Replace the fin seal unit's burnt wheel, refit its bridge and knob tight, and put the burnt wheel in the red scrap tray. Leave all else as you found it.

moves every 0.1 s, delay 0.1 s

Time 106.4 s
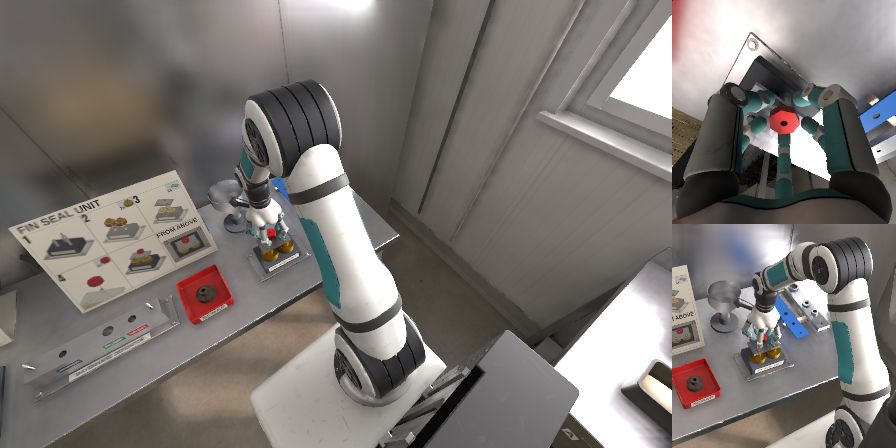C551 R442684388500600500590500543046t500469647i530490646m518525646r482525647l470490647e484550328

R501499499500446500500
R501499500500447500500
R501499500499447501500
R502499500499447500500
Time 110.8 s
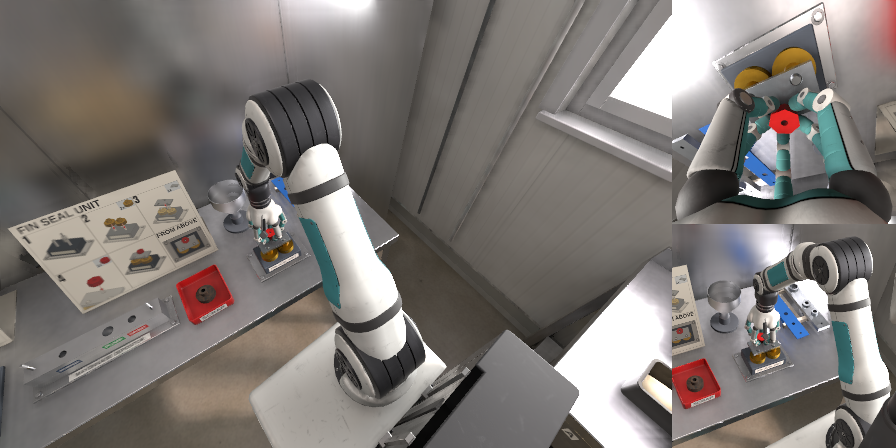C551 R442684388500600500434500575029t500478646i523492646m513519646r486518646l479493646e484550328

R500499500500553500500
R500499500500553500500r521476479l530506480
R500499500500553500500
R500499500500553500500
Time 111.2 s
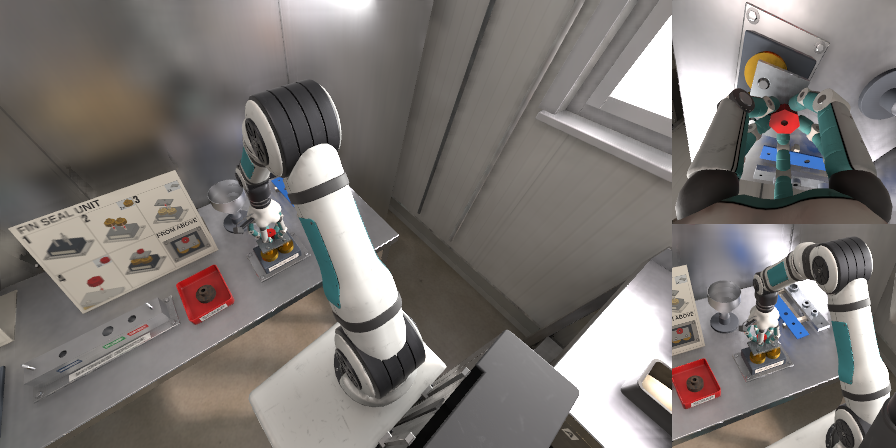C551 R442684388500600499497501600029t500478646i523492646m513519646r486518646l479493646e484550328

R500499500501553500500
R500499500501554500500
R500499500500554500500
R500499500500553500500
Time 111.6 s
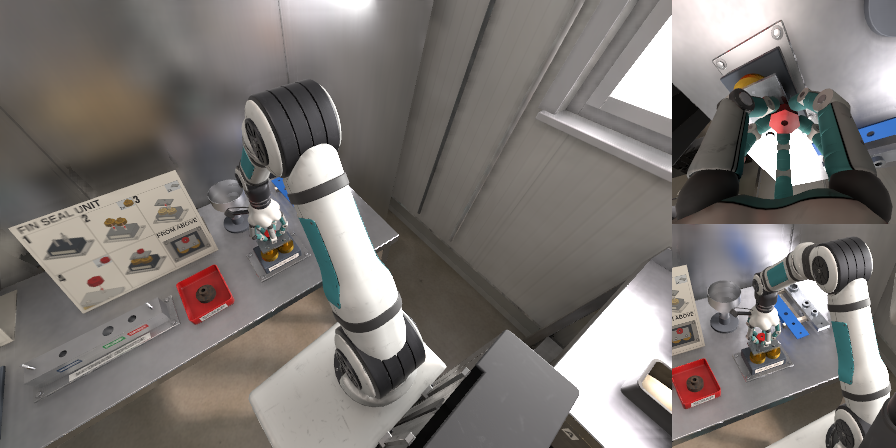C551 R442684388500600500576500565029t500478646i523492646m513519646r486518646l479493646e484550328

R500499500500553500500
R501499500500553500500
R501499500500554500500t500514492i481509489m487482488r515484488l520504488
R501499500500554500500t500504498i495502498m497496498r504496498l505501498
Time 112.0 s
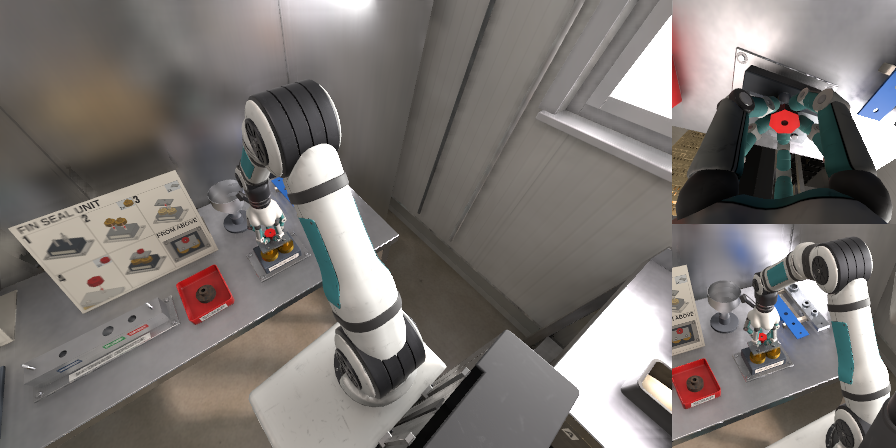C551 R442684388500600499600500491029t500478646i523492646m513519646r486518646l479493646e484550328

R501499500500548500500t500499500i501500500m500501500r499500500l499500500
R501499500500529500500r499500500
Rr499500500
Rt500499499i500501499m500500499r500500499l500499499
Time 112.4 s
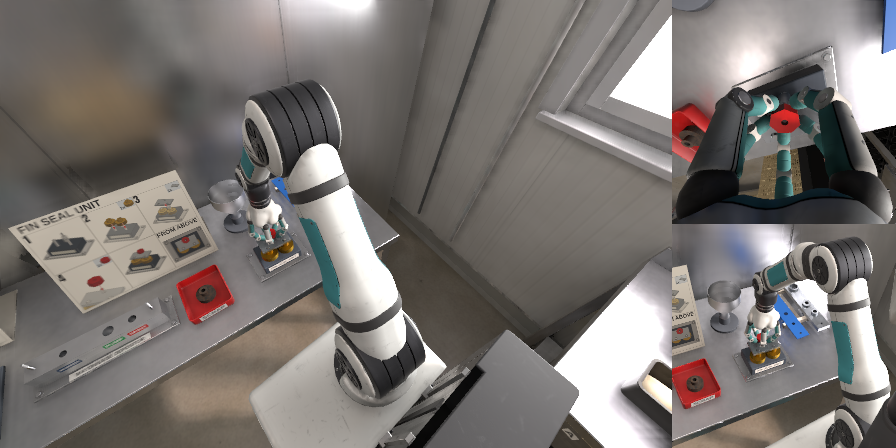C551 R442684388500600499574500433034t500476646i525491646m515520647r485520647l477494646e484550328

R501500500500495500500t500497499i503500499m501503499r498502499l498498499
R501500500500477500500t500494500i506499500m503505500r496505500l494496500
R501499500500458500500i507499501m504506501r496506500l493496501
R501499499500449501500i504499501m503504501r497506500l495498501
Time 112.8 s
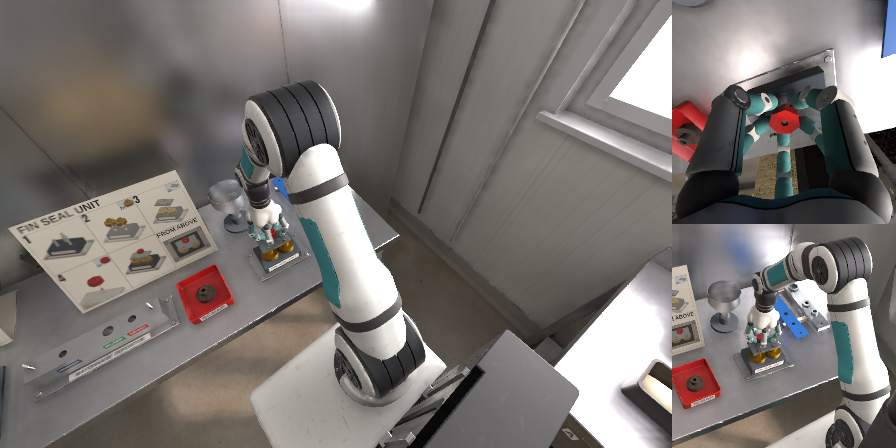C551 R442684388500600499582499443039t500473646i527491645m516522646r483522646l475492646e484551328

R502499499500448501500i500500501r499503501
R502499500500448500500m502501500r501500500
R501500500500448500500
R501500500500448501500m501500500
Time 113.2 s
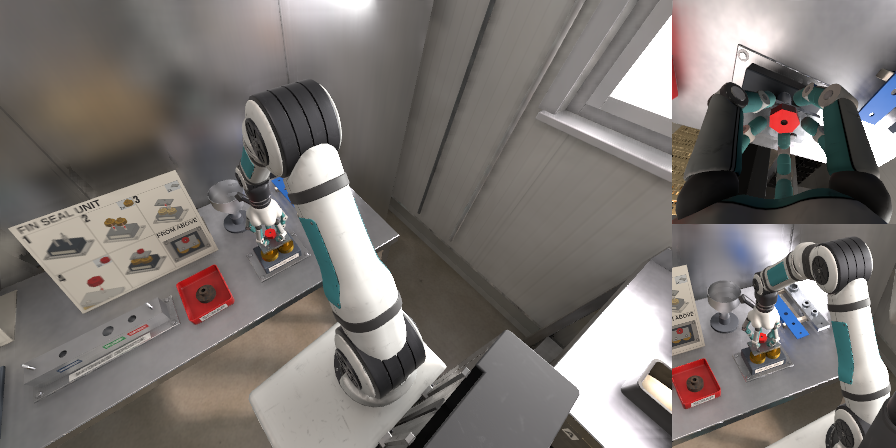C551 R442684388500600500600500507048t500470646i530490647m518526646r481527647l470490646e484550328

R501499499500448501500m500499500
R501499499500448500500
R501500500500448500500m499499500
R501500500500448500500
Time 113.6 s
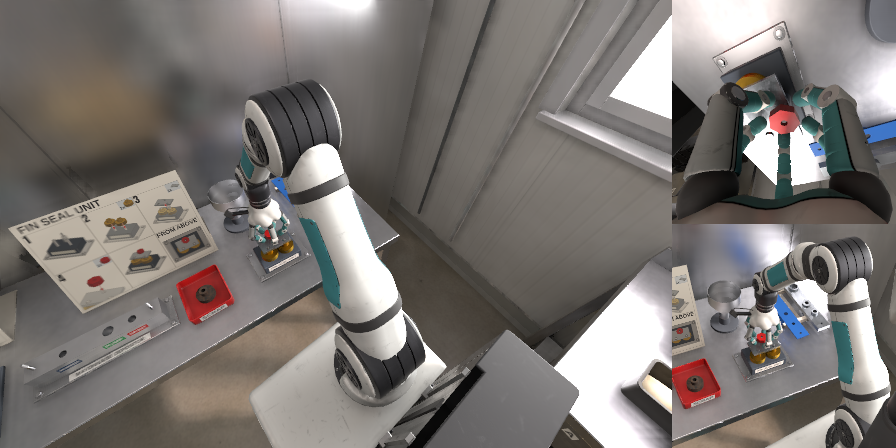C551 R442684388500600500559500581047t500470646i529490647m519526646r482526646l470490646e484550328

R502499500500448500500l500501500
R501499500500448501500r500500501
R502500499499448500500
R502500497500448500500
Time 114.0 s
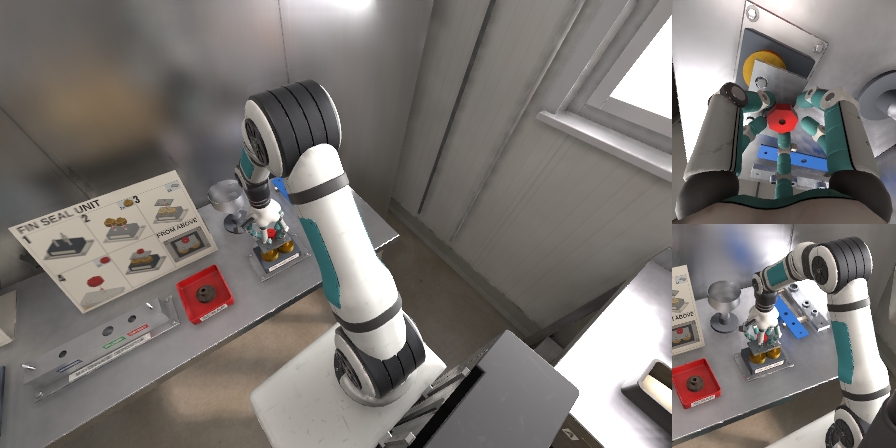C551 R442684389500600500485500599046t500470646i532497647m518525646r482525646l470490646e484550328

R503499496500448500500i496488500
R503499497500448500500i498489500
R501500500500448500500i500496500
R500500500499448500500i501500500
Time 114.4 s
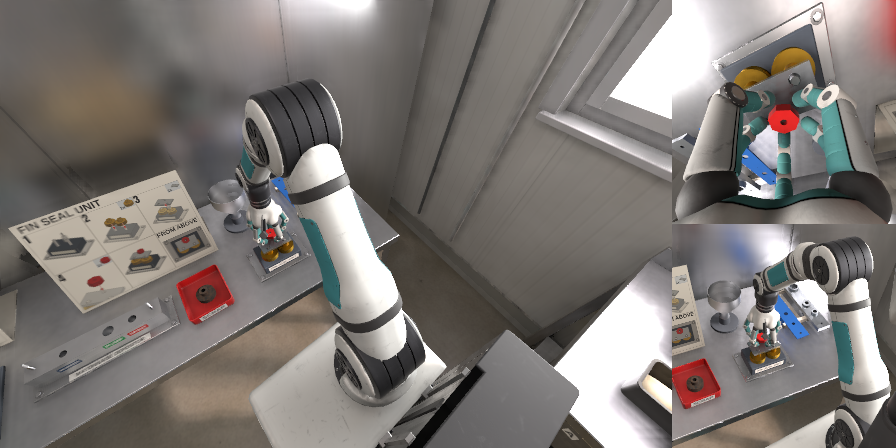C551 R442683388500600500420500561046t500469646i528490646m518525646r482525647l471491646e484550328

R501500500500448500500i501502500
R501500500500448500500
R501499499500448500500
R501499499500448500500
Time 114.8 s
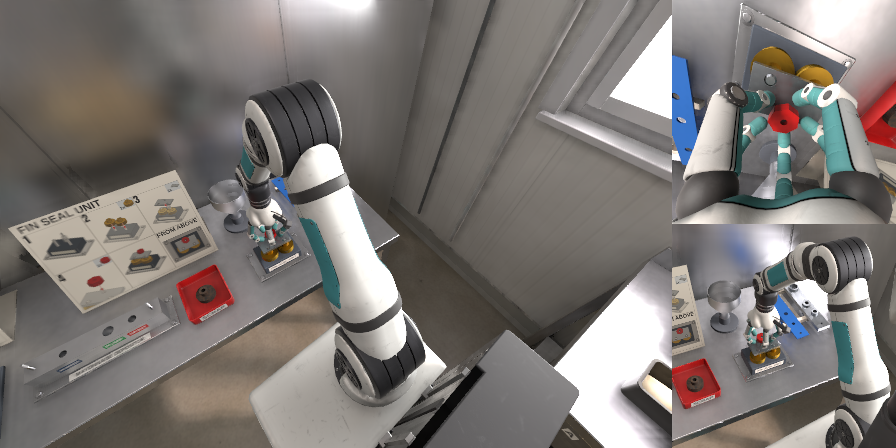C551 R442684388500600500401500487046t500469646i529490646m518525646r482525647l471491646e484550328

R502499500500448500500t500501500i499501500m500499500r502497499l501500500
R501499500500448500500t500504500i496501500m498497500r503495499l504501500
R501499500500448501500
R502500498500448500500t500504500i496501500m497497500r503501499l504501500
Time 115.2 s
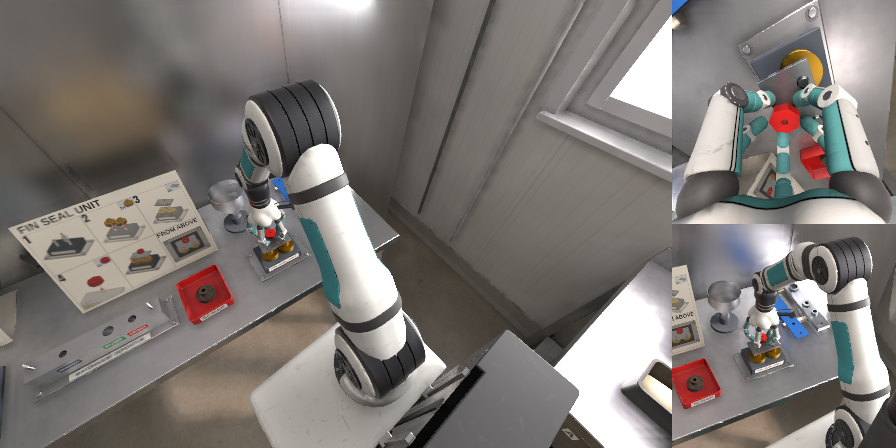C551 R442684389500600500438500421044t500471646i528491646m518524646r479523647l472491646e484550328

R503500497500453500500t500504500i496501500m497497500l504501500
R503500497500471500500t500504500i500499500m501499500l504501500
R502500500500489500500t500504500i501499500l504501500
R501500500t500501500i498500500m500498500r502500500l502501500
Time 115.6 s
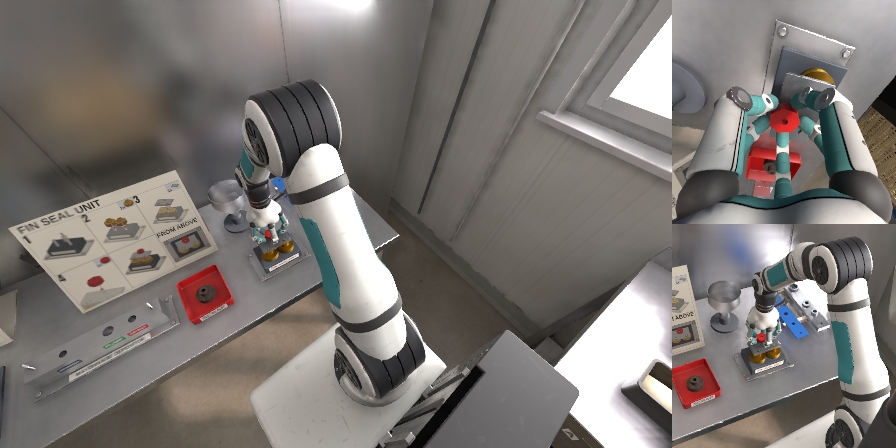C551 R442684388500600500494500400038t500475646i525492647m514522646r481522646l476492646e484550328

Rt500508496i486505494m492488494r508489495l513504493
R501499499500506500500t500515491i475508486m485479487r515480488l523507486
R501499499500524500500t500521487i469510480m482475481r518476482l530509479
R501499499500542501500t500517490i474509484m485479485r513483488l526507483
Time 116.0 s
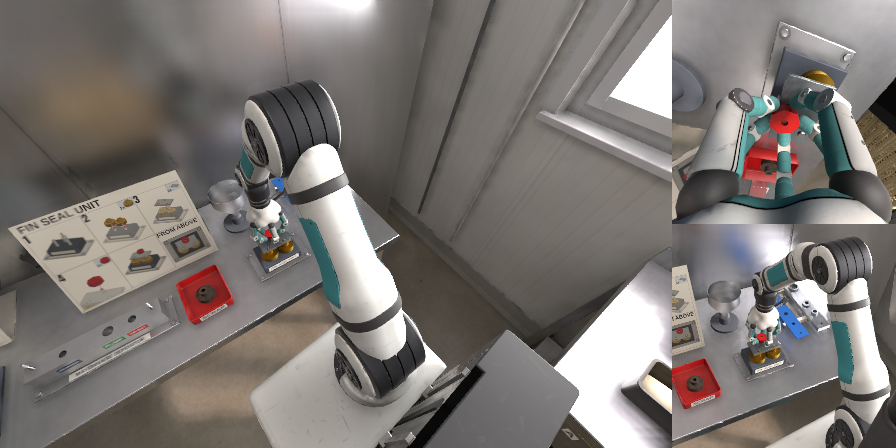C551 R442684388500600500495500400031t500478646i523492646m514519646r486519644l478493646e484550328

R501499499500550501500t500513493i479507488m487484489r509487492l521505488
R501499499500552500500t500515492i476508486m485482487r511485490l524505486
R501499499500552500500t500518490i473509484m484480485r513483488l527506483
R501499499500552500500t500520488i471509481m482477482r515480485l530506480
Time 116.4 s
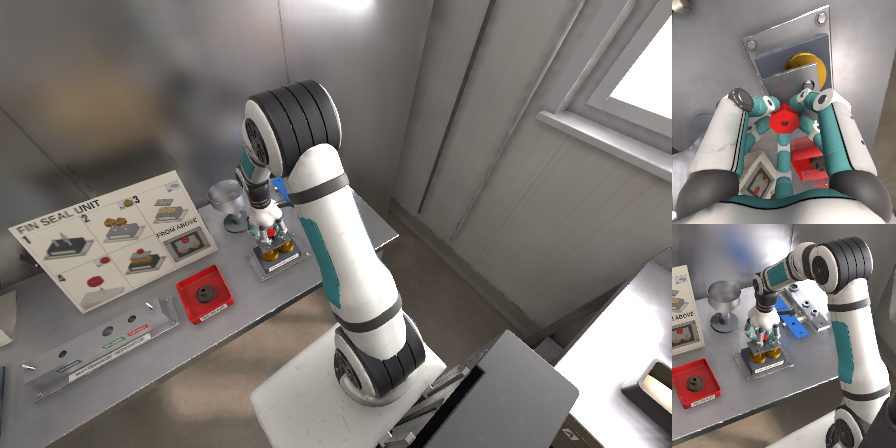C551 R442684388500600500433500426030t500478645i523493646m514519645r486518644l478494646e484550328

R501499499500552500500
R500499499500552500500
R500499499500552500500t500514493i478506488m487484489r510487491l523503487
R500499499500552500500r511487491
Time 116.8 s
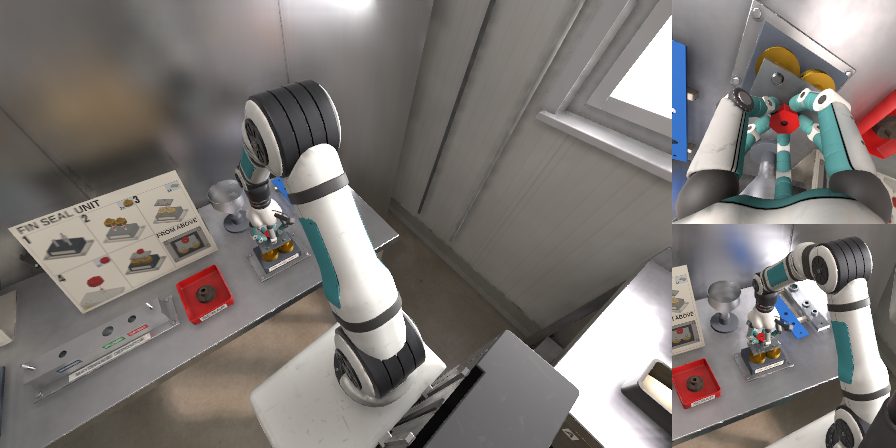C551 R442684388500600500400500494029t500478645i523493645m514518645r486518644l478493646e484550328

R501499499500552500500t500517490i475509485m484482486r512484489l528499484
R501499499500553500500t500520488i473510482m482480484r514482487l531493482
R501499499500553500500t500521488i471510481m482479483r515481486l531495482
R501499499501552500500t500519490i474509484m484481486r514484488l529494484
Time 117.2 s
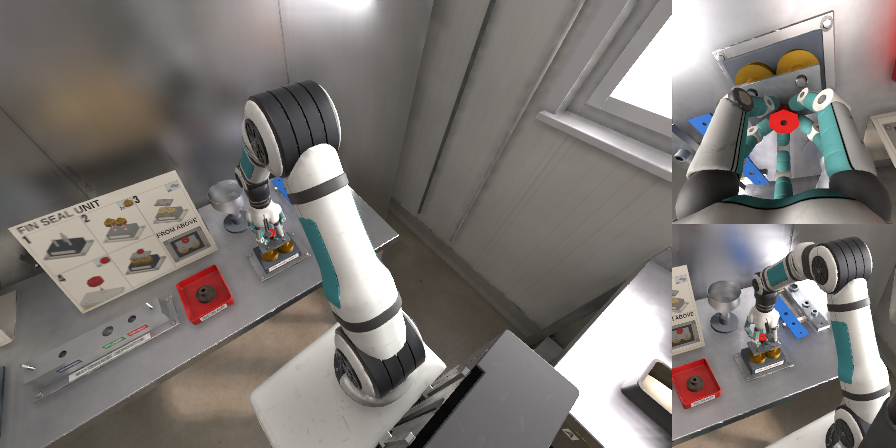C551 R442684388500600499418501557030t500477645i523492646m514518645r486518644l478498645e484551328

R501499499501552500500t500520488i472509481m483479483r516482485l531494481
R501499499501552500500l532494481
R501499499500552500500r516482486l532493481
R500499499500552500500r516483486
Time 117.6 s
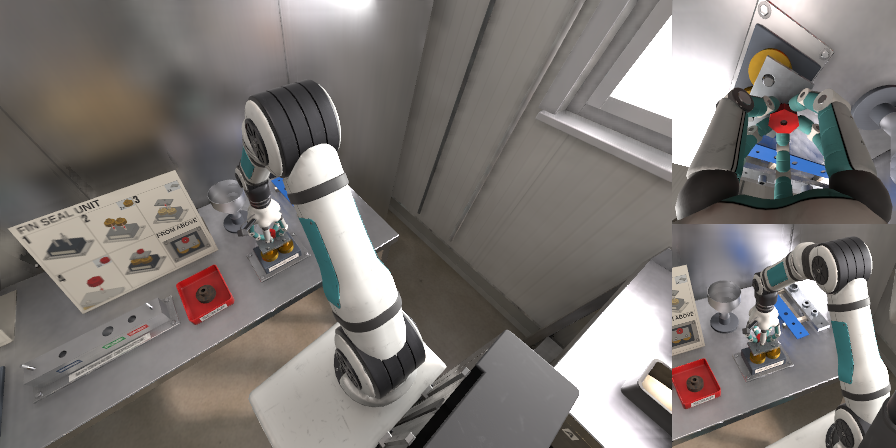C551 R442684388500600500491500600029t500477645i523493645m513518645r486517644l478497645e484551328

R500499499501552500500
R500499499501552500500l532491481
R500499499501549500500i471510481l532490481
R500499500501545500500
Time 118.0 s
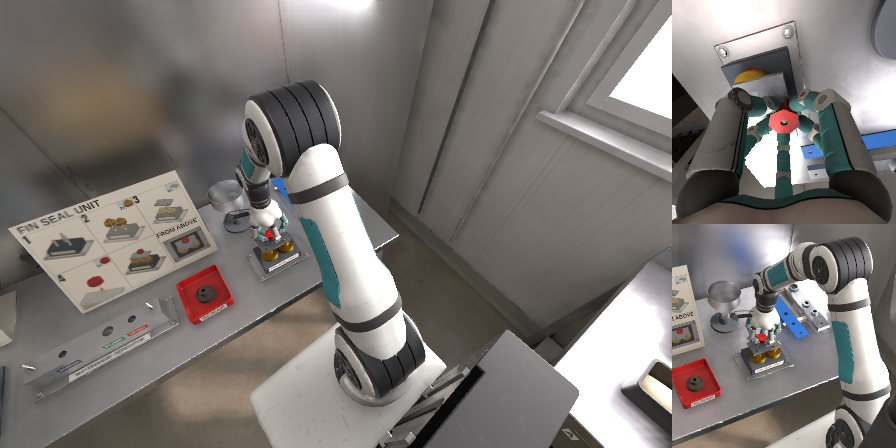C551 R442684388500600499563501578029t500477645i523493645m514518645r486518644l478497645e484551328

R500499500501541500500m481480483l532488480
R499499500500537500500i471513480m477483483l532487481
R499499501500533499500i472514481m473486483r511482487l532485481
R499499501500529499500i472515480m470488483r509480487
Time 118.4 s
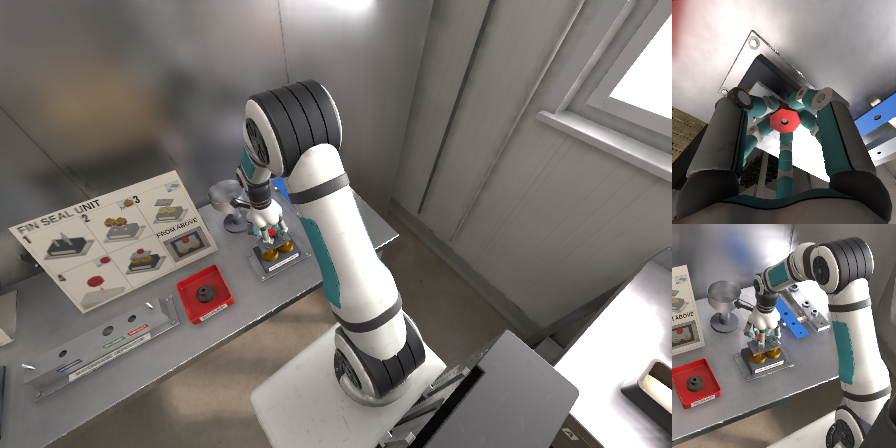C551 R442684388499600500596501529030t500477645i523490646m521513645r491519644l479498644e484550328

R500499501500524500500i472516480m470489483
R500499501500518500500
R500499501500511499500i472518479m468490483r507478486
hold
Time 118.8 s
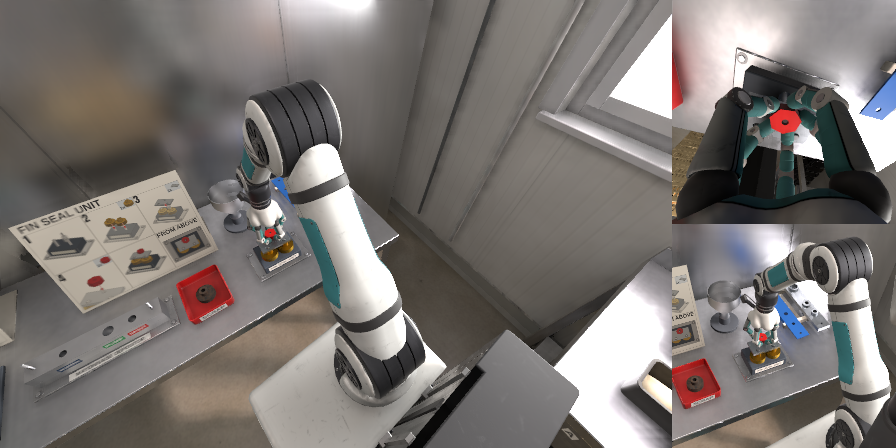C551 R442684388500600499600500497030t500477645i522489646m520513644r491520644l479499644e484550328

Rm467491482r506477486
R501499501501503500500i473519479m466491482
hold
R501499501500503500500t501520489i473519480m465492482r506477486
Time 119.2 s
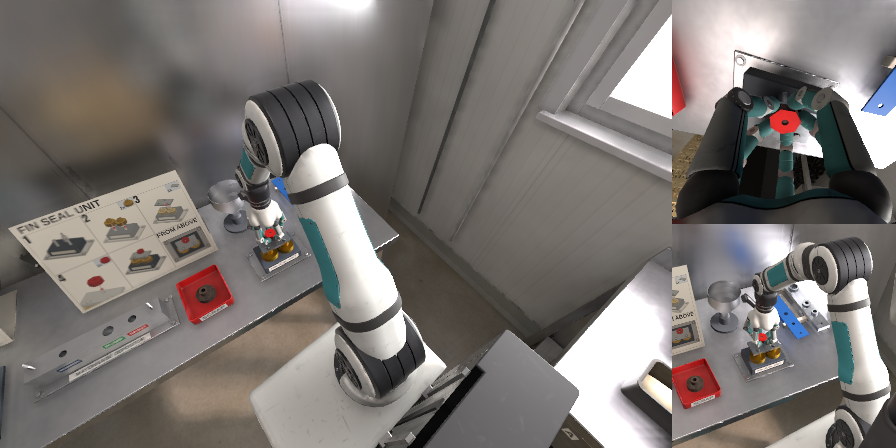C551 R442684388500600500600500495029t500478645i522490645m519514645r490519644l478499644e484550328

hold
hold
Rt501520488i474519480r507476485
hold
